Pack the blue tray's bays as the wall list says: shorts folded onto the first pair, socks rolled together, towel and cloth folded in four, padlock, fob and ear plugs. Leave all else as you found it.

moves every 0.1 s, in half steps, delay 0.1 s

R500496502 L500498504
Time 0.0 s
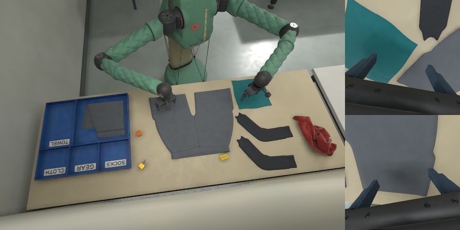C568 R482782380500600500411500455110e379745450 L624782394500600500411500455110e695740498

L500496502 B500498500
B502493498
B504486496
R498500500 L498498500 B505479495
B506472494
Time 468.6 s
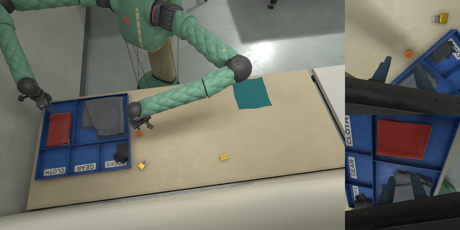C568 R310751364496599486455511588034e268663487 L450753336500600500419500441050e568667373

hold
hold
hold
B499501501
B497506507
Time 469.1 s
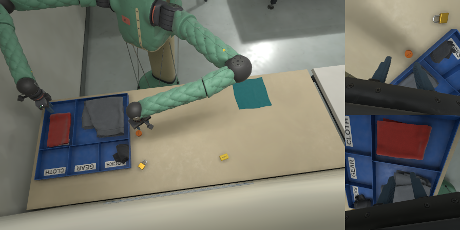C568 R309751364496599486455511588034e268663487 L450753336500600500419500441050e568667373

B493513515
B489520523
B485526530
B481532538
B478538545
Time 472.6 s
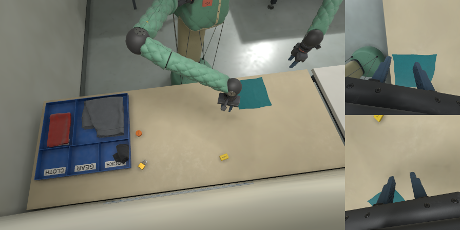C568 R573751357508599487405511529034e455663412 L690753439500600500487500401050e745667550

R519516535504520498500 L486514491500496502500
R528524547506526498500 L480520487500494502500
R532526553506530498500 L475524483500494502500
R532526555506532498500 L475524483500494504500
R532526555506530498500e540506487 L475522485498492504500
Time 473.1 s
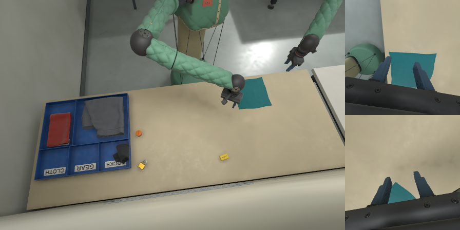C568 R580757369507599490414511550050e460664411 L686759436498600501491500400050e744668544

R532526557506530498500 L477522485498492502500
R534524557506532498500 L477524485500494502500
R532526555506530496500 L477522483500494502500
R532528555506530496500 L475522483500494502500e486508452
R530528553506532498500 L475524485500494502500e486508454
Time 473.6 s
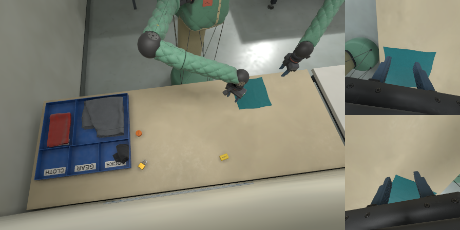C568 R590765384507600494433509574050e468665408 L680766431495600500498500400050e742670536

R532526555508530498500 L475522483498494502500e486510456
R534526555508530496500 L477522483498492504500e486512458
R534526555506532496500 L477522485500492504500
R534526557506532498500e550518488 L477524485500494502500
R534526555506530498500e554516490 L475524483498494502500
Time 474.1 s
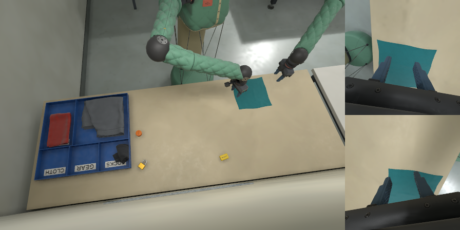C568 R600773398508600498459505591050e478668405 L674774426492600500505500400050e739672528

R534526555506530498500 L475522483498494502500
R530524551506528498500 L480522487500494502500
R528520545504526496500 L480518487500494502500
R519516535504520498500 L484512491500496502500
R513510528504514498500 L488508494
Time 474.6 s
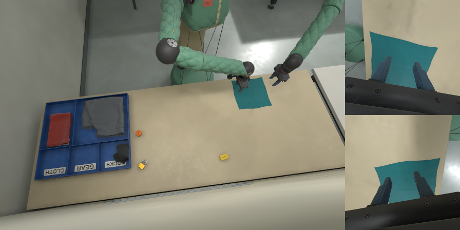C568 R609781412510600500484501599050e488671403 L669781421490600499510500401050e737675521

R507504516502508498500 L492504496500498500500
hold
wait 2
L498496502
R500496502 L500496502
R502496502 L500496504
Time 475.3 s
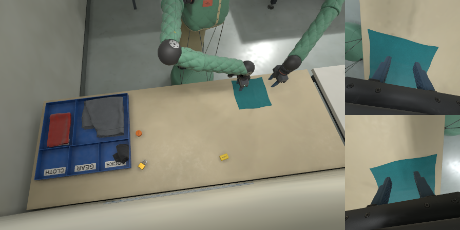C568 R611782414510599501489500599050e491673403 L668782420490599499511500401050e736676519

L500496504
hold
hold
R500512502 L498512500
R502528502500500502500 L498528500500500498500
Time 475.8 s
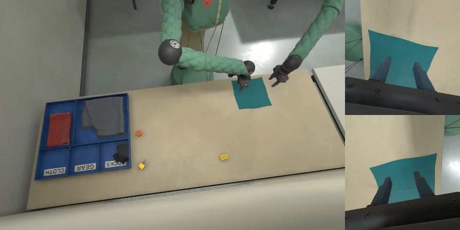C568 R611782414510599501489500599050e491673403 L668782421490599499511500401050e736676519

R504548502500500504500 L500546502e489522470
R506560502 L500558502500500496500
R504564502498500502500 L500564502
R504564502498500504500e542540496 L500562502500500496500
R504556504 L500556502500500496500e485532467
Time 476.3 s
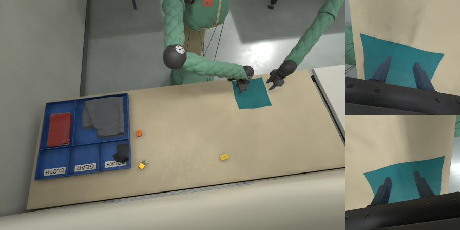C568 R613796414508600501489500599050e497681402 L669795420492600499511500401050e735681515

R504548502498500502500 L498546502500500496500
R502536502500500502500 L498534500
R500524502500500502500 L500526502
R498510502
L498500502
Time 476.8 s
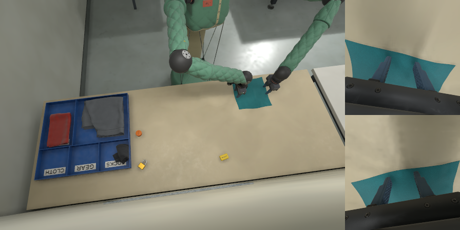C568 R614808414505600501489500599050e504687401 L669808420494600500511501401050e733686511

hold
hold
R498500500 L496500502
R498504500 L498504502
R498508502 L498506500
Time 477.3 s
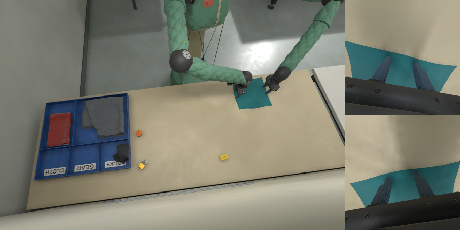C568 R614809414505600501489500599050e504687401 L669809421494600500511500401050e733687510

R498506502 L498506500
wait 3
L498500502
hold
L498502502
hold
hold
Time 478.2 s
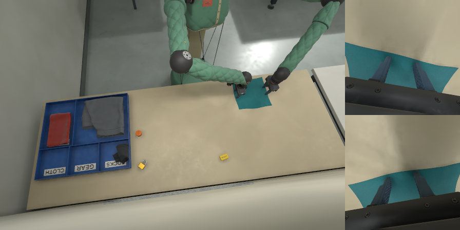C568 R614810414505600500489500599050e505688401 L669810420495600499511500401050e733688510

R498500500500500500497 L498502502500500498497
hold
L498502502500500500497
R498500502500500500497
L498502502500500500497
R498500502500500500497
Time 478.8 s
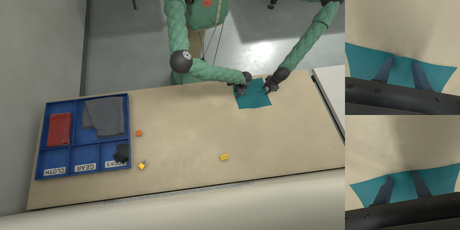C568 R614810414505600500489500599044e505688401 L669810420495600499511500401044e733688510

L496502502500500500497
R498500502500500498497
L498502502500500500497
R498500502500500500497
L498502502500500500497
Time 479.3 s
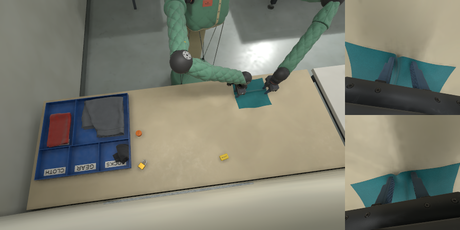C568 R614810414505600500489500599038e505688401 L669810420495600499511500401036e733688510

R498500502500500500497
L498502504500500500497
R496500500500500500497
L496502502500500500497
R498500502500500500497
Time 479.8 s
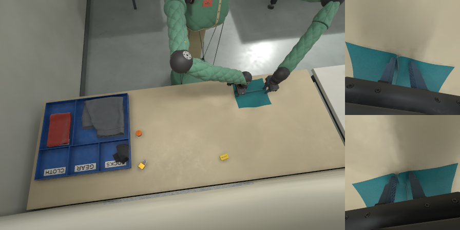C568 R614810414505600500489500599030e505688401 L669810420495600499511500401030e733688510

L498502502500500500497
R498500502500500498497
L498502502500500500497
R498500502500500500497
L498502502500500500497
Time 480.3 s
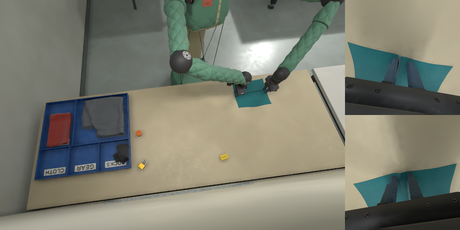C568 R614810414505600500489500599024e504688401 L669810420495600499511500401021e733688510

R498500500500500500497
L498502502500500500497
R496500502500500500497
L498502502500500500497
R498500502500500500497
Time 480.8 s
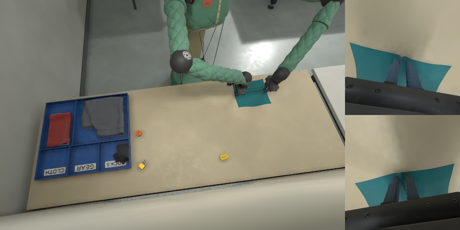C568 R615810414505600500489500599015e505688401 L669810420495600499511500401016e733688510

L498502502500500500497
R496500500500500500497
L498502502500500500497
R498500500500500500497
R498500502 L498502502500500500497
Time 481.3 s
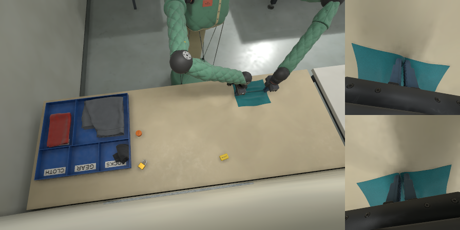C568 R614810414505600501489500599009e505689401 L669810420495600499511500401007e733688510

hold
hold
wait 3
R496490502 L498488502
R496476502 L498474502
R496460502 L498456502e498482498
